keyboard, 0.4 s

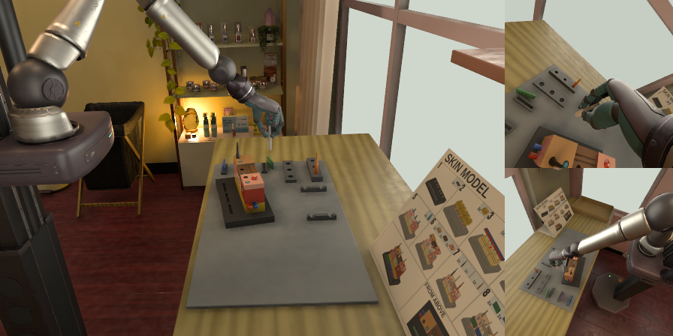R 33 422 1116, 7 100 1, 99 -7 14, 2, tips 15 37 124, 24 54 125, 6 55 125, -10 43 56, -22 42 51. Base. Camera 615, -2 43 90, 100 4 0

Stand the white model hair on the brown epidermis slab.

> a52 s49 e8 x2
